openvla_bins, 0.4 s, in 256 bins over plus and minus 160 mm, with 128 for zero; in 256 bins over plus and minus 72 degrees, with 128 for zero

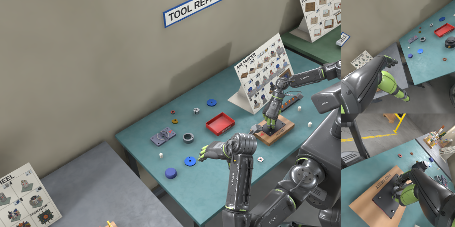R 536 57 1836, 11 72 69, -59 61 -53, 19, tips 15 28 125, 25 61 125, 8 63 125, -10 43 56, -22 42 51. L 176 180 1263, 10 72 69, 71 43 -55, 96, tips 15 12 123, 21 -106 124, 4 -106 125, -13 -107 122, -28 -104 102. Base. Camera 2266, -10 -72 -69

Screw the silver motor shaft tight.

128 128 128 128 128 128 16 121 103 139 130 139 132 130 141 134 128 128 128 128 128 128 128 128 128 128 128 128 255 128 128 128 128 128 128 128 128 128 128 128 128 128 128 128 128 128 128
